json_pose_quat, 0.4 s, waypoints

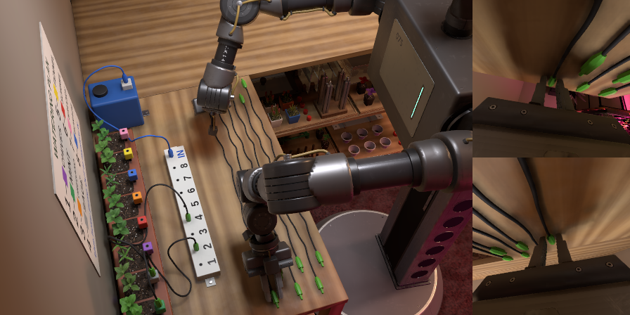R 543 -366 16, 7 -61 -79, 99 11 0, 19. L 471 281 17, -7 61 -79, -99 -11 0, 19. Camera 631 745 1196, -10 -60 -79, -99 17 -1
{"right": {"position": [0.543, -0.366, 0.016], "rotation": [0.244, 0.631, 0.704, -0.216], "gripper": 0.019}, "left": {"position": [0.471, 0.281, 0.017], "rotation": [0.217, -0.706, 0.629, 0.242], "gripper": 0.019}}

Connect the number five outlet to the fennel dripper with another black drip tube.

{"right": {"rotation": [0.243, 0.633, 0.703, -0.217], "gripper": 0.000}, "left": {"gripper": 0.000}}
